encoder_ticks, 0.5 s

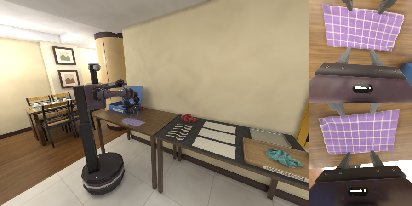R joints 92 29 -109 115 -69 -12 145, 397 -64 86, 11 6 -99, 50 -87 0, 60. L joints 103 2 -127 78 -54 27 19, 496 -8 86, -11 -6 -99, -50 86 0, 60. Torso joints 749. Base. Camera 116 -1482 656, 39 88 -26, 91 -41 -3
3096,2374,813,3357,1261,1916,3693,60,3224,2070,602,2934,1435,2354,2263,60,749,0,0,2048

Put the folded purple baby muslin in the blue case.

3036,2351,783,3310,1304,1863,3666,60,3167,2062,579,2906,1463,2319,2247,60,749,0,0,2048
